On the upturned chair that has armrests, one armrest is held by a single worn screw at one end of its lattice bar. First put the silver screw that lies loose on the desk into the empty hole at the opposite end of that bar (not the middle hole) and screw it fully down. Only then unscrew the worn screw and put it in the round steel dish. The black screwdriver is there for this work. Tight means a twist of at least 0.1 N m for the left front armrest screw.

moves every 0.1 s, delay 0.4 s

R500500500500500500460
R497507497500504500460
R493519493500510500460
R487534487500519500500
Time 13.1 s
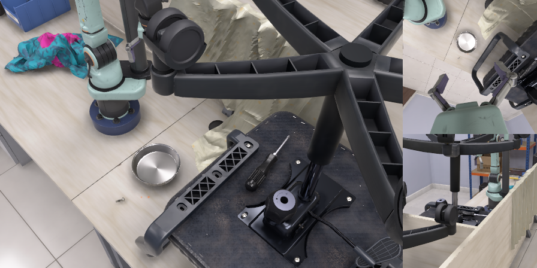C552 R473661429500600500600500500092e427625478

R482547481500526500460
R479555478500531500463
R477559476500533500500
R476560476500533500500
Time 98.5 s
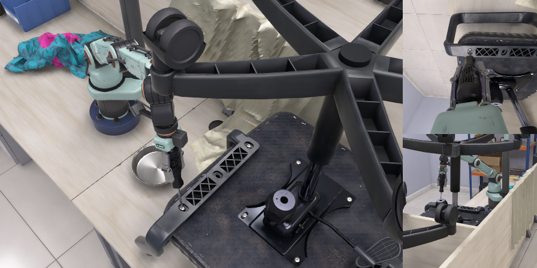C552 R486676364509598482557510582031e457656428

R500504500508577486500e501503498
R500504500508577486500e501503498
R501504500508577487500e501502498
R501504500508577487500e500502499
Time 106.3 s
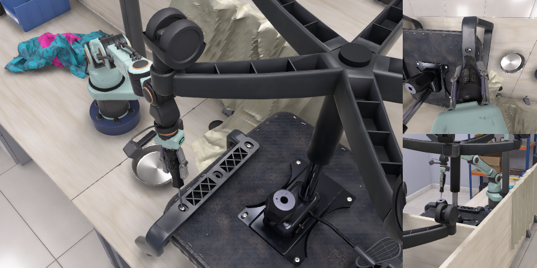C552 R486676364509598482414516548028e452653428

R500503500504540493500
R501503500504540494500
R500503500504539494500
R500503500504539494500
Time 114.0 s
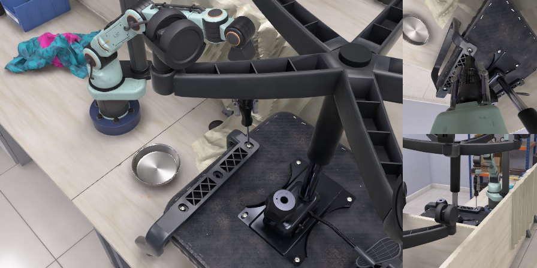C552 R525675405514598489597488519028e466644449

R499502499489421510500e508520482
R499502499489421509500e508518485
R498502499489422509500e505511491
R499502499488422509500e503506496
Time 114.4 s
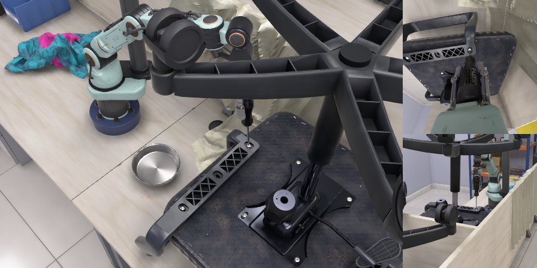C552 R525675405515598490539504592028e466648444

R499502499488421509500e501502499
R499502498488421509500e502503499
R499502498488421509500e502502499
R499502498488421509500e502502500
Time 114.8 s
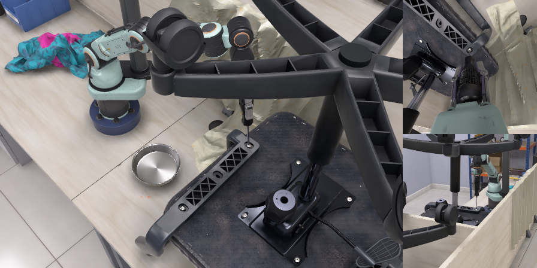C552 R525675405514598490455515588028e468652440

R500502499488421509500e502501500
R500502499489425509500e501500501
R500502499491446507500e501500501
R500502499495469504500e501500501
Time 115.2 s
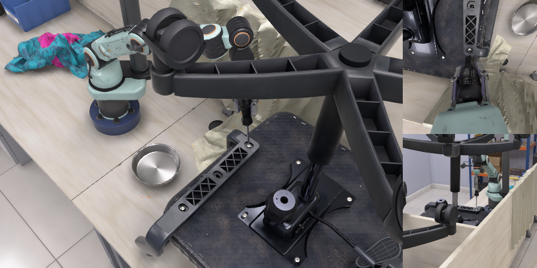C552 R525675405515598491406517531028e468652440

hold
hold
R499502498499498501500
hold
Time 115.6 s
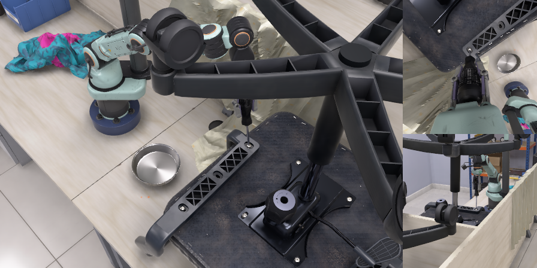C552 R525675405514599490412508452028e468652440

hold
R500498499
R501495501500504501500e502499504
R501495501502525499500e500492509
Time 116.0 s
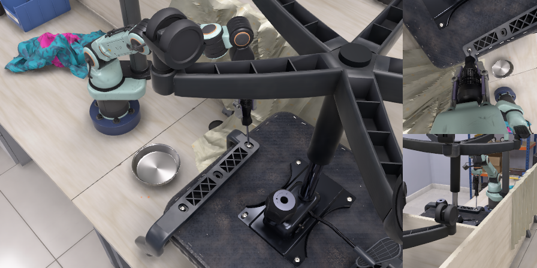C552 R525675405514599490418506443028e468652440

R501496501506548496500
R500498500508565493500
R500499500509573492500
R500499500510576492500
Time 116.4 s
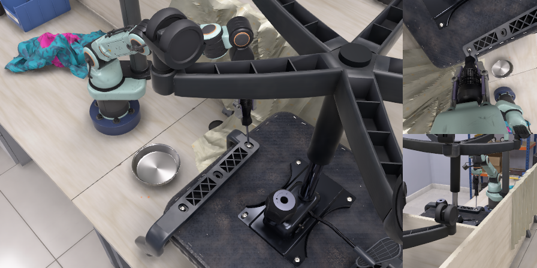C552 R525674405513599490417506445028e468652441

R500500500510577492500
R500500500510578492500
R500499500510578492500
R499500500510577492500
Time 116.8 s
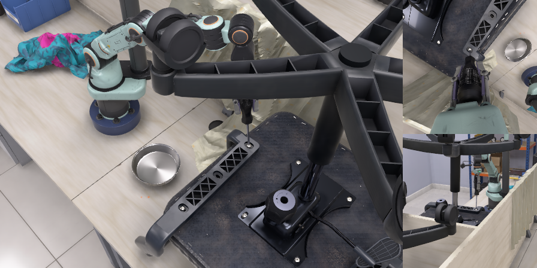C552 R525673405513599490402515511028e467647445

R500500500510577492500
R500500500511577492500
R500500500511577492500
R500500500511577492500
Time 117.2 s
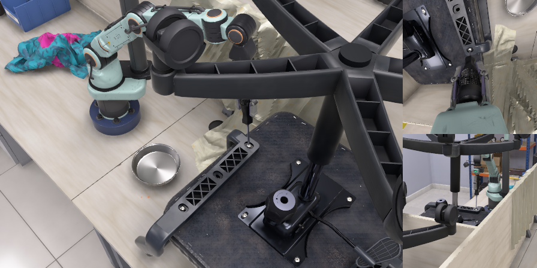C552 R525673405513599490447516583028e467645449

R500500501511577493500
R500499501510578492500
R500500501510578492500
R500500501510578492500e510511498
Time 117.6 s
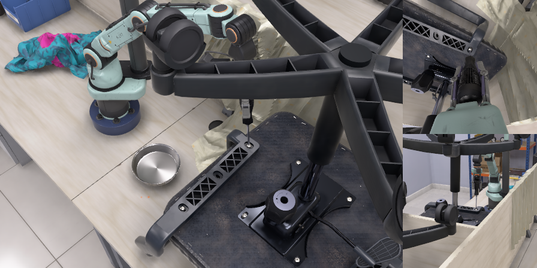C552 R525674405514599490530506595028e470647450

R501500500511577492500e506508498
R500500500511577492500e503504498
R500499500511577492500e501502499
R500500500510578492500e500501500
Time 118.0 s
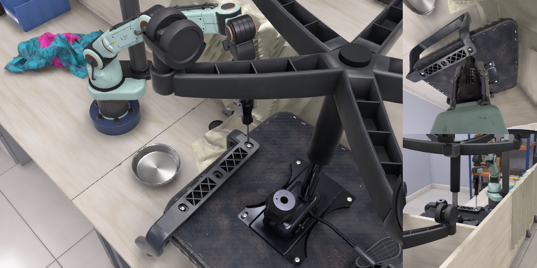C552 R525673405513599489592492538028e474651450

R500500500510578492500e500500500
R500500500510578492500e500500500
R500499500510578492500e500500500
R500499500510578492500e500500500
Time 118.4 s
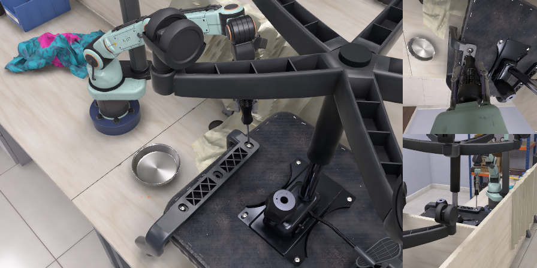C552 R525673405513599490588484455028e475652450

R500500500510574493500e499499500
R500500500507554495500e499499500
R500500500504531497500
hold
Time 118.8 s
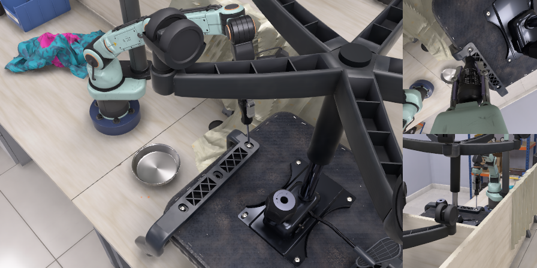C552 R525673405513599490520487403028e475652450

hold
hold
hold
R500503500501500500500
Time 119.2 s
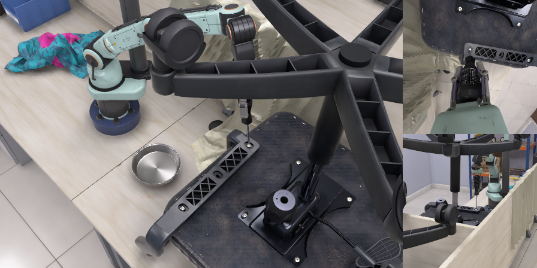C552 R525674405513599489464495407028e475652450

R500506500501496500500
R500506499498476502500
R500503500494452504500
R500502500492434506500
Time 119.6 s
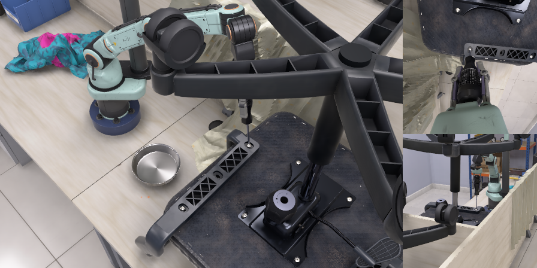C552 R525674405513599490462495407028e475652450

R501502500491425507500
R501502501490422508500
R501502501490421508500
R500502501490421508500
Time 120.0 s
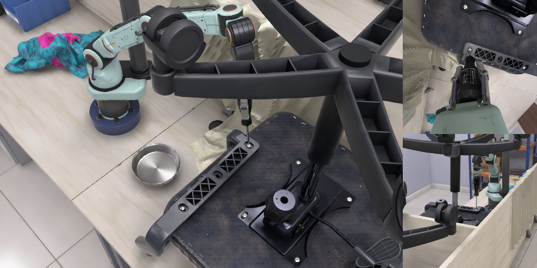C552 R525675405513599490501490401028e472649450

R500502500491421508500
R500502500491421508500
R500502500491421508500
R500502501490421508500
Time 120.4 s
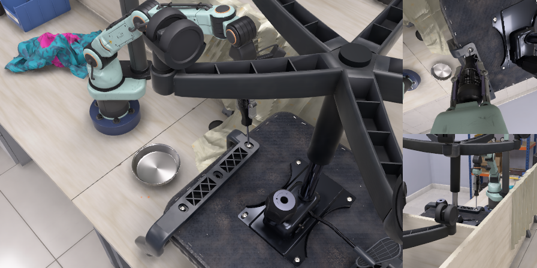C552 R525675405513599489576483438028e468646450

R500502501490421508500
R500502501490421508500
R500502500491421508500
R499502500491421508500e505517482
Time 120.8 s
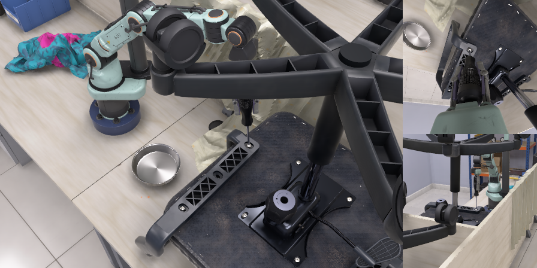C552 R525675405514599490597489520028e466645448

R499502500490421508500
R499502500490421508500e506516486
R499502499490422508500e504511491
R500502499490422508500e503506495
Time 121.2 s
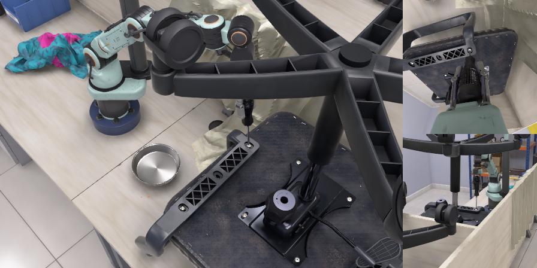C552 R526675405514599490548503588028e467648444

R500502499490421508500e501503498
R500502500490421508500e501502499
R500502500490421508500e501501499
R500502500490421508500e501501499
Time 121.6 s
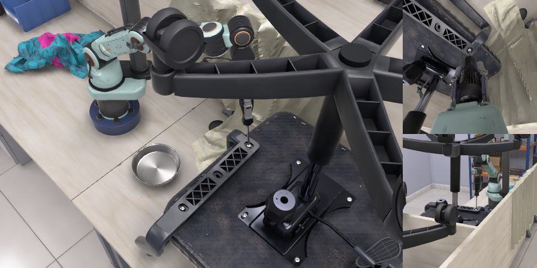C552 R525675405514599490474513596028e468652441

R500502500490421508500e501501500
R500502500490421508500e500501500
R500502500490425508500e500501499
R500502500493445506500e500501499
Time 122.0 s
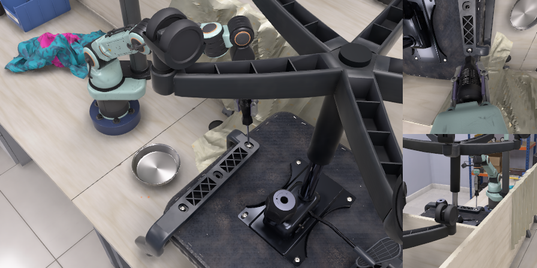C552 R525674405514599490406516530028e468652440

Re500501499
hold
hold
hold
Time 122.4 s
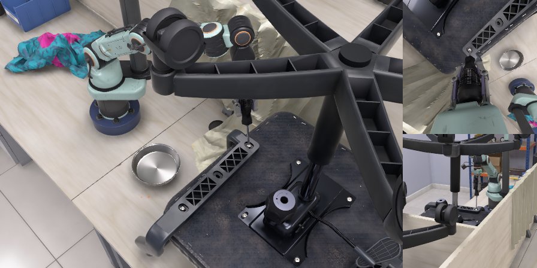C552 R525674405514599490413507452028e468652440

R500502499501499500500
hold
hold
R500502500
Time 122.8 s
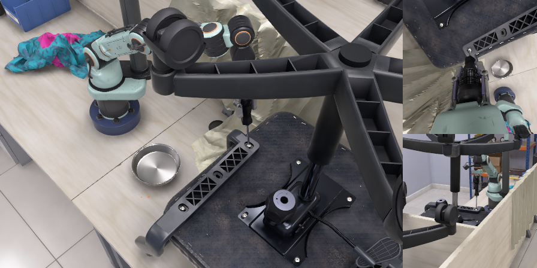C552 R525674405514599490418505443028e468652440

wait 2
R500498500
R500495500501504500500e501499502
R500495501504524498500e499493507
R500496501506547496500e496487512
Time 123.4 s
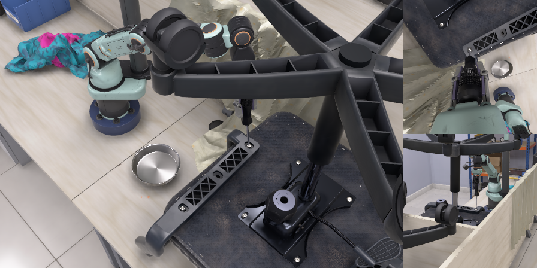C552 R525674405514599490419506442028e468652440

R500498500508566494500e495485514
R500499500509574493500e496486515
R500499499510577493500e497488514
R500499500510577493500
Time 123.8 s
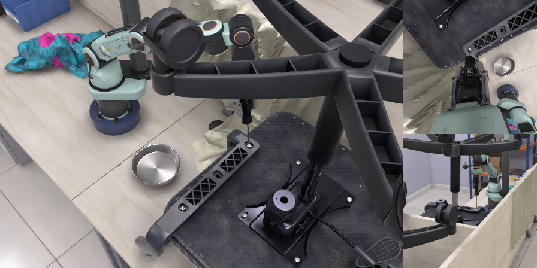C552 R525673405513599491412508453028e468652441

R500499500510577493500
R500499500510577493500
R500500500510578493500
R500500500510578493500
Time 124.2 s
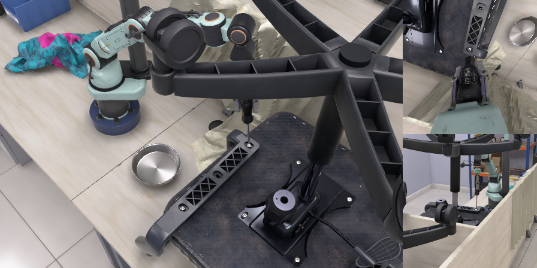C552 R526673405513599491407516532028e467647445

R500500500510578493500
R500500500510577492500
R500500501510577492500
R500500500510577493500
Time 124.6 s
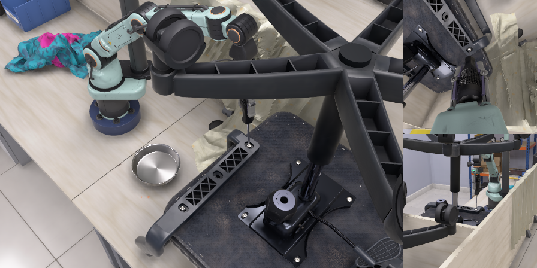C552 R526673405513599490476512596028e469647449

R500499501511578493500e512513499
R500500500511578493500e508509498
R500500501510578492500e503504500
R500500500510577492500e502502500
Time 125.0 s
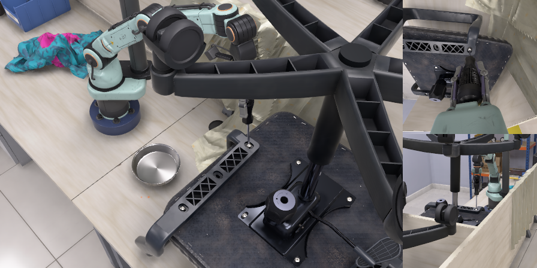C552 R525673405513599490558500581028e472649450

R500500500510577492500e501501500
R500500500511578493500e500501499
R500500500511578493500e500500499
R500499500510578493500e500500500
